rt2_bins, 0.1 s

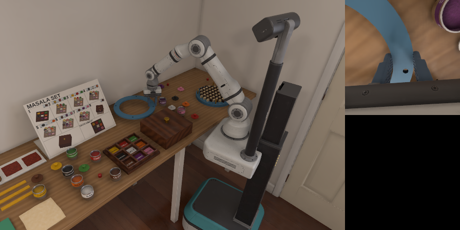R 623 46 911, 0 0 -100, -71 -71 0, 34. Base. Camera -234 1210 1859, 42 -70 -58, -84 -54 5

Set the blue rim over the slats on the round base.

0 118 114 138 127 128 117 254 128 128 128
